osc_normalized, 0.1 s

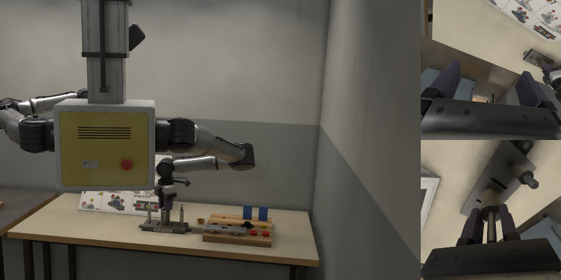R 358 -195 106, 0 0 -100, -86 -51 0, 30. L 489 150 384, 0 0 -100, 0 -100 0, 94. Base. Camera -1367 -161 760, 97 -12 -20, -12 -99 3

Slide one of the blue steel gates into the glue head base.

[0.000, 0.000, 0.056, 0.000, 0.000, 0.000, 0.37, 0.000, 0.000, 0.000, 0.000, 0.000, 0.000, -1.00, 0.000, 0.000, 0.000]
